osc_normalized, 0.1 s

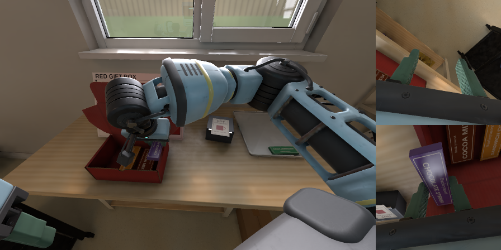R 528 -65 134, 35 -20 -91, 48 88 -1, 34. L 349 169 201, 0 0 -100, 0 100 0, 60. Base. Head -25 39. Camera 228 -36 438, 70 -33 -63, -42 -91 0

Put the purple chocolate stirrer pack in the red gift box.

[0.059, 0.085, -0.029, 0.000, 0.000, 0.000, 0.57, 0.000, 0.000, 0.000, 0.000, 0.000, 0.000, -0.10, 0.000, 0.000, 0.000, 0.000, 0.000]
